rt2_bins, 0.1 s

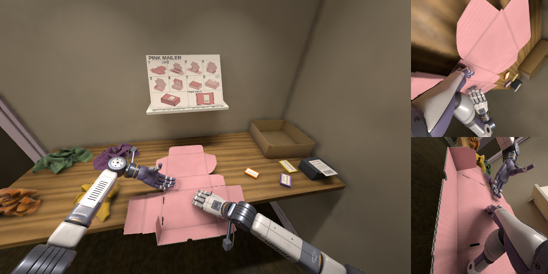R 480 -94 817, 43 0 -90, 51 82 25, 96, tips 16 -37 105, 21 129 107, 4 129 109, -12 131 104, -30 124 85. L 594 71 971, -27 -95 14, -26 21 94, 96, tips 15 36 106, 20 -129 108, 4 -128 109, -12 -132 104, -31 -125 83. Base. Camera 132 -15 1461, 82 -14 -55, -17 -98 0

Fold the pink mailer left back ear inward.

0 128 128 128 128 128 128 0 128 128 128 128 128 128 128 128 128 128 128 128 128 128 128 126 130 133 128 128 128 0 128 128 128 128 128 128 128 128 128 128 128 128 128 128 128 128 128 128
